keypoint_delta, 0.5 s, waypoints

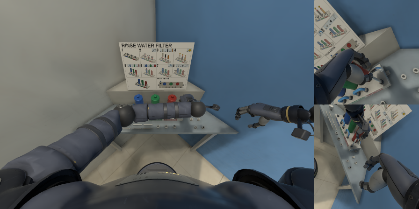R 417 456 220, 0 100 0, -61 0 79, 41, tips 15 19 124, 23 74 125, 6 75 125, -10 40 66, -21 39 60. L 188 556 380, 0 99 17, -1 17 -99, 22, tips 15 -28 125, 24 -65 125, 6 -65 126, -10 -40 66, -21 -40 59. Base. Head 0 55. Camera 737, 0 82 57, 100 0 0

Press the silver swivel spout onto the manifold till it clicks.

R500500500496500503502500496t499500500m500501500r500501499l500500500 L500500500500498517500504484t500490500i500508500m500510500r500500500l500500500 B500500500
